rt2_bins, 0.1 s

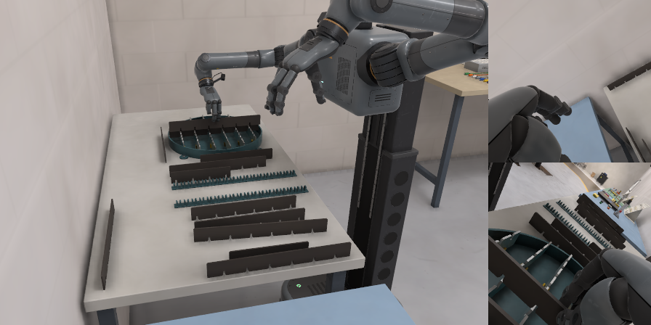R 407 -473 107, 1 8 -100, -1 100 8, 0, tips 17 39 123, 24 54 125, 6 52 124, -14 43 56. L 470 415 454, 0 1 -100, -100 -9 -1, 96, tips 17 13 122, 29 -106 123, 6 -107 125, -18 -107 121. Base. Camera 850 1177 725, -29 -85 -44, -94 33 0

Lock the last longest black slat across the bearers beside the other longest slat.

0 127 128 126 128 128 128 255 128 128 128 128 128 128 128 128 128 128 128 128 128 128 128 128 128 128 0 128 128 128 128 128 128 128 128 128 128 128 128 128 128 128
